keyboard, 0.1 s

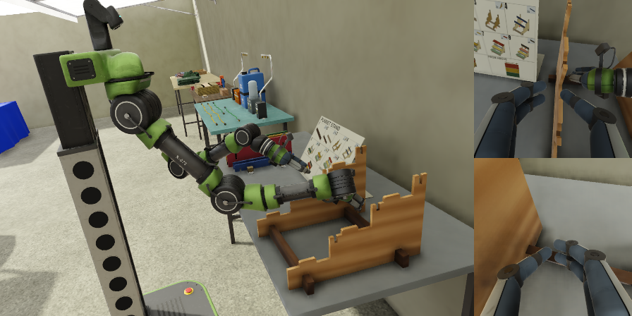R 347 603 1033, 58 71 40, 56 0 -83, 3, tips 0 -11 145, 12 9 146, -12 9 146. L 183 470 1086, 75 63 20, 25 1 -97, 22, tips 0 20 146, 12 -19 147, -12 -19 147. Base. Camera 692, -4 35 94, 99 12 0

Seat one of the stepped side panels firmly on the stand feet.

L> d9 f6
